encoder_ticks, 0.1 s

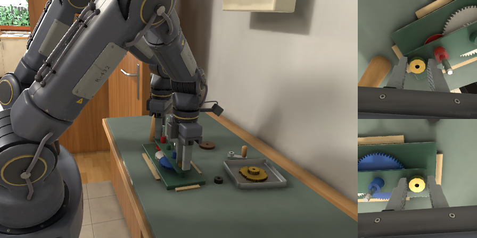R joints -7 36 16 105 -35 54 -133, 437 -97 954, 0 0 -100, -3 -100 0, 31. L joints -53 48 -56 102 24 51 137, 453 121 954, 0 0 -100, -58 -82 0, 31. Torso joints 543. Base. Camera 106 -772 1330, 40 86 -32, 91 -40 5
1970,2452,2229,3237,1645,2665,529,31,1444,2597,1416,3212,2318,2630,3602,31,543,0,0,2048

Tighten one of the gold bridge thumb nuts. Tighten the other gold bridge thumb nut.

1971,2453,2231,3237,1645,2666,519,25,1442,2598,1413,3212,2319,2632,3612,25,543,0,0,2048
